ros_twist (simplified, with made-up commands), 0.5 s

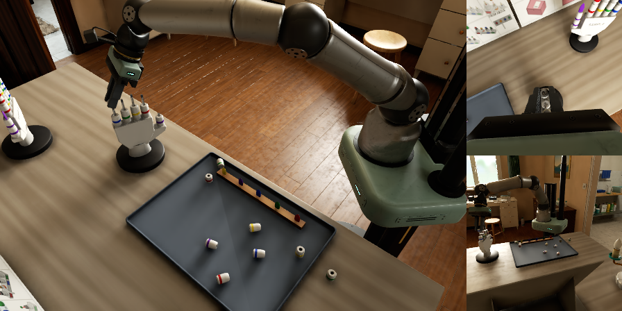R 774 -54 218, 46 19 -87, 39 -92 0, 18. Base. Camera 531 684 743, -6 -70 -71, -100 8 1

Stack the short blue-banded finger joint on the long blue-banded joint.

twist: {linear: {x: 0.000, y: -0.001, z: -0.056}, angular: {x: 0.00, y: 0.00, z: 0.00}}
gripper: {position: 0.000}
cmd_vel: {linear: {x: 0.000, y: 0.000}, angular: {z: 0.000}}
